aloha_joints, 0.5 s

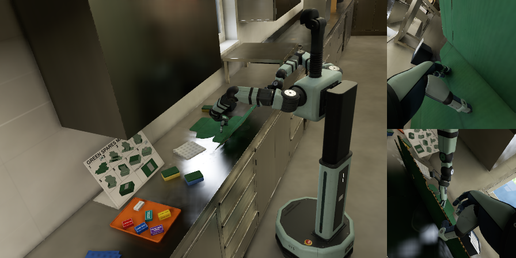R joints 102 23 76 124 33 42 -51, 434 88 1063, 26 28 -92, 64 67 38, 28, tips 13 11 90, 13 68 91, 5 37 62, -8 34 55. L joints 103 32 22 68 -12 -35 -85, 580 238 912, 1 -2 -100, -41 91 -3, 81, tips 13 12 103, 17 -90 104, 3 -91 105, -11 -92 101. Torso joints 812. Base. Camera -848 1483 1975, 72 -50 -48, -62 -77 -14
[1.800, 0.554, 0.384, 1.190, -0.217, -0.612, -1.480, 1.00, 0.013, 0.012, 0.103, 0.017, -0.090, 0.104, 0.003, -0.091, 0.105, -0.011, -0.092, 0.101, 1.777, 0.395, 1.318, 2.168, 0.583, 0.730, -0.893, 0.35, 0.013, 0.011, 0.090, 0.013, 0.068, 0.091, 0.005, 0.037, 0.062, -0.008, 0.034, 0.055, 0.812, 0.000, 0.000, 0.000]

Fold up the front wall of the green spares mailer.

[1.782, 0.534, 0.381, 1.168, -0.199, -0.616, -1.469, 1.00, 0.013, 0.009, 0.103, 0.017, -0.090, 0.104, 0.001, -0.093, 0.105, -0.011, -0.092, 0.102, 1.407, 0.505, 1.092, 2.269, -0.189, 0.976, -1.703, 0.35, 0.013, 0.011, 0.090, 0.013, 0.068, 0.091, 0.005, 0.037, 0.062, -0.008, 0.034, 0.056, 0.811, 0.000, 0.000, 0.000]
